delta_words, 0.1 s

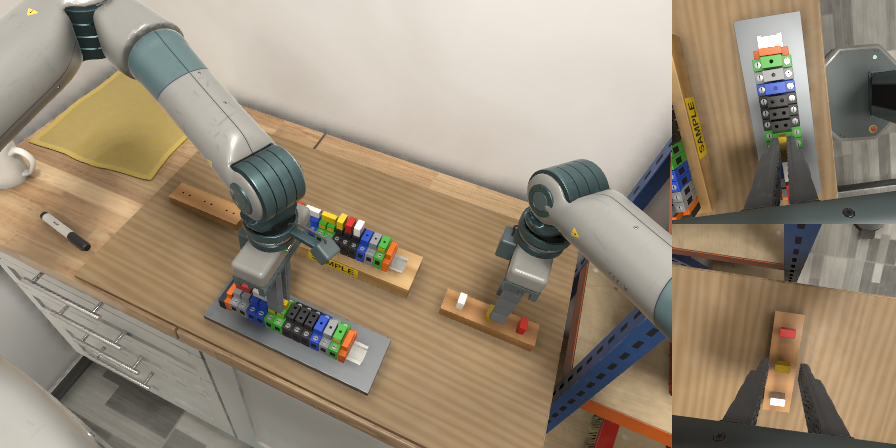R 292 666 393, 1 100 0, -43 0 -90, 39. L -66 655 387, 0 100 0, -42 0 -91, 9. Base. Camera 748, 3 77 64, 100 -4 0

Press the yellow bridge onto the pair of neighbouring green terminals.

R right 1 down 1 away 1 tipaway 0 L down 7 away 1 tipaway 0 close 9 B500500500
